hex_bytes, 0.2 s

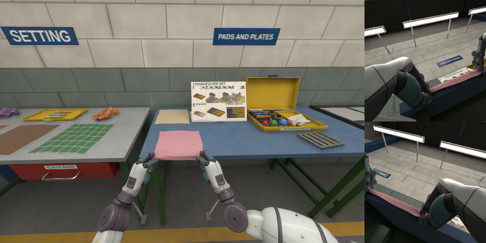R 85 450 443, -38 18 91, -8 -98 16, 5, tips 21 35 155, 29 52 150, 5 69 156. L -135 451 434, 36 17 92, -7 99 -15, 3, tips 21 -35 154, 30 -48 149, 5 -68 157. Base. Camera 1301, 0 48 88, 100 0 0

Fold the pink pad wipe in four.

7FF8027F3800800800FFF800800800800800800800800800800800800800800800FFF800800800800800800800800800800800800
